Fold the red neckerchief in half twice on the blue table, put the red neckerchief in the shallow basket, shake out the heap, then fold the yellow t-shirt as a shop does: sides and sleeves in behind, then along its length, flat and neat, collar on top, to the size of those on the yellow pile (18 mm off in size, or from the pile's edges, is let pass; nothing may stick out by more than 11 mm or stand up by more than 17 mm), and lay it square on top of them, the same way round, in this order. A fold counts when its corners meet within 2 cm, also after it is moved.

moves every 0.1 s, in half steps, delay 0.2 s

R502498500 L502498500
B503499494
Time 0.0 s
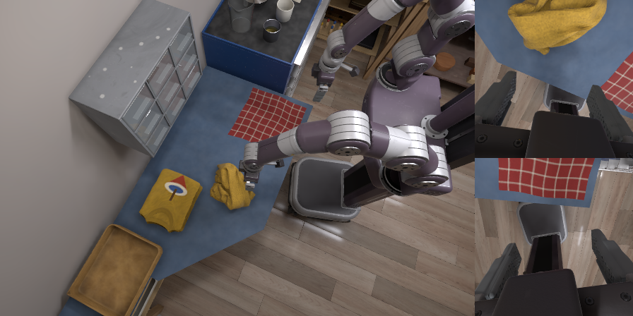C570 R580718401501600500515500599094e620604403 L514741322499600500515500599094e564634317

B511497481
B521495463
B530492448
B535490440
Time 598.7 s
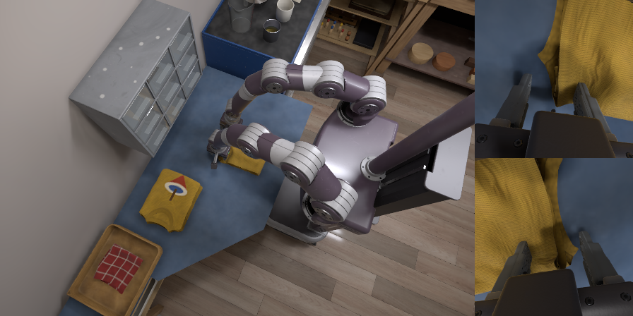C570 R493796391490599499408491538065e534678387 L480795363494599508592509462056e516682333

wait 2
R502488499 L502498499497500499500
R503478501501500497497
R503476501499500494500 L503500501497500497500
R500480500499500494496 L504500498496500495500
R497488503498500492500 L504500498496500495500
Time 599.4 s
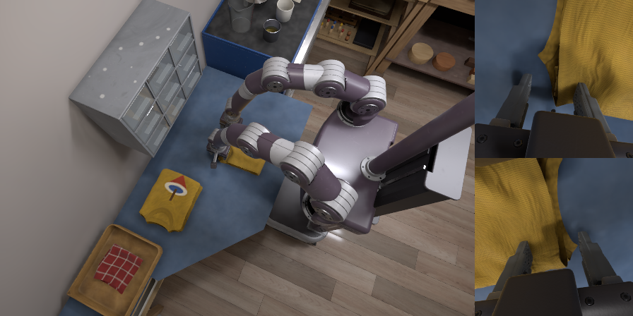C570 R493792391492600499408493538062e534675387 L480795363495600506592507462056e516683333

R497496508498500490495 L502500499496500495497
R492500512496500486500 L502500499497500495500
R491502515495502485497 L504500498497500493500
R492502512496502486500 L504500498497500493500
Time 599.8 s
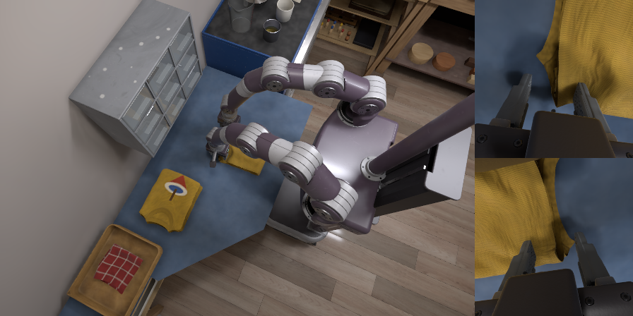C570 R492791392500600497408501538053e534678388 L480796363499600504592502462056e515684334

R495502509495500489500 L504502498497500493500
R497504503496500491500 L502500499497500493500
R500506500497500493500 L502502499496500491500
R502512499497500493500 L502502499496500491500
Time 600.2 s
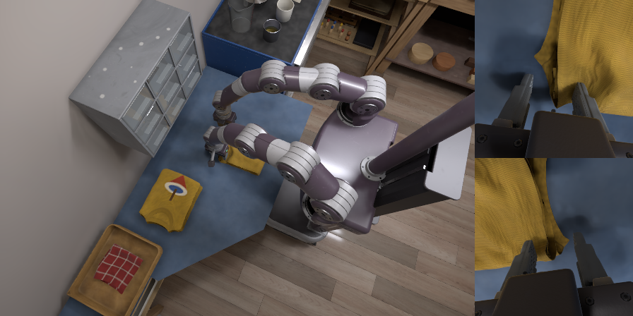C570 R490792394510599493408512538050e533685390 L481796363506600500592495462053e514687334

R503516501497500493500 L504502498496500491500
R504518500497500495500 L502502499498500490500
R504516498498500496500 L502502499498500490500
R502514499498500496500 L502502499497500493500
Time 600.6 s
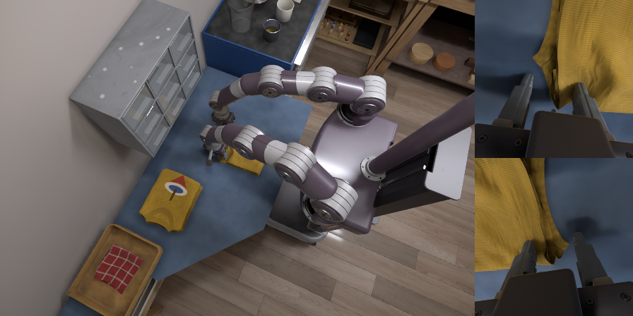C570 R490796394515598491409517538050e533692391 L481797363514599498591486462053e513691334

R502510499 L502500499497500495500
R503506501 L502500499
hold
hold
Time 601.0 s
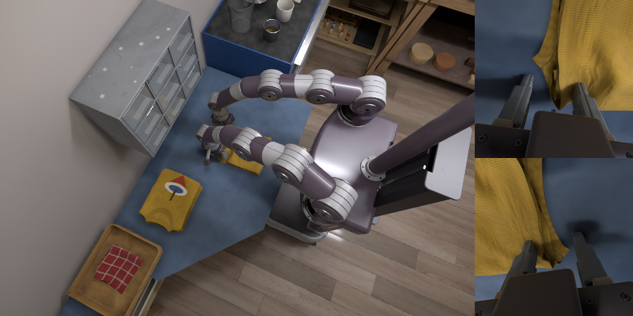C570 R490798394516598490409519538050e533696391 L481797363517598496591483462053e512694334

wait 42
R504502498501500497497 L504500498499500498496
R504502498501500497492 L505500497498500496490e494500505
R507500497499500498500 L508500498497500495500e492500506
R510500498497500499495 L510500498497500495495e494504505
